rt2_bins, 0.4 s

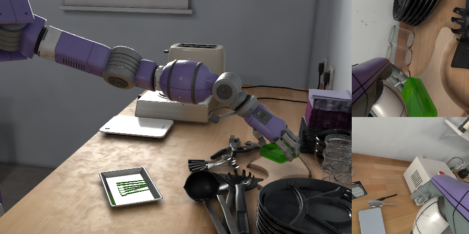R 459 72 1415, 0 0 -100, 100 0 0, 96, tips 15 -12 123, 21 106 124, 4 106 125, -13 107 122. L 493 753 956, -6 57 -82, -99 -11 0, 71, tips 15 -4 125, 21 -89 125, 4 -90 125, -12 -84 122. Camera 1218 -45 1394, -80 52 -32, 54 84 2

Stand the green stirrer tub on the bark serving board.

0 128 128 128 128 128 128 0 128 128 128 128 128 128 128 128 128 128 128 128 128 128 114 128 128 128 106 128 133 128 128 124 128 128 127 128 128 128 128
